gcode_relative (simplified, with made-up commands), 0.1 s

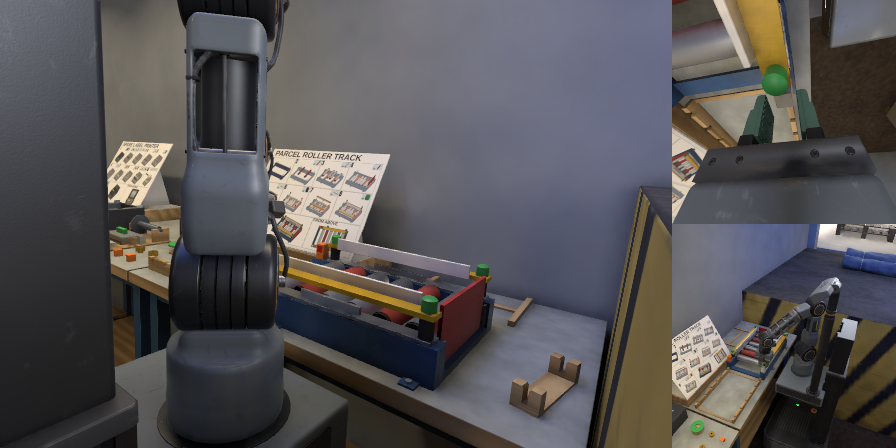R 260 205 115, 2 0 -100, -100 0 -2, 31. Base. Camera -223 -362 299, 79 59 -17, 60 -80 6

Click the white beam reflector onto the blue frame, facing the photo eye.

G91 G1 X-4.7 Y-4.6 Z20.7 A0.0 B0.0 C0.0 S71.2
